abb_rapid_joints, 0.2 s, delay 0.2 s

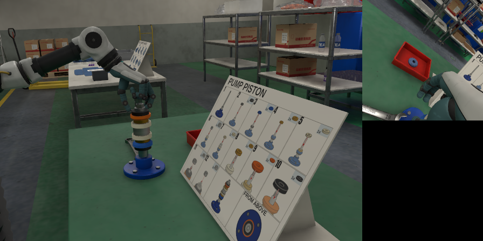R joints 31 16 79 6 -74 10, 592 -381 970, -1 -4 -100, 97 -25 0, 33, tips 14 23 124, 24 71 125, 6 71 125, -10 40 66, -22 39 59. Torso joints 444. Base. Camera 333 -1316 1209, 38 88 -29, 91 -40 -4
MoveAbsJ [31.4,16.1,78.5,5.6,-74.2,10.2], vmax, fine, tool0;
g_MoveTo 33.0;
Set_thumb [14.4,23.0,123.9];
Set_index [23.7,70.8,125.0];
Set_middle [6.3,71.2,124.9];
Set_ring [-9.7,39.8,66.2];
Set_little [-21.5,39.0,59.1];
Set_torso [443.6];
Set_base [0.0,0.0,0.0];

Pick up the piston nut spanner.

MoveAbsJ [26.6,9.3,71.5,2.0,-60.2,4.9], vmax, fine, tool0;
Set_thumb [14.5,22.8,123.9];
Set_index [23.7,70.9,125.0];
Set_middle [6.2,71.3,124.8];
Set_ring [-9.7,39.7,66.3];
Set_little [-21.3,39.2,59.2];
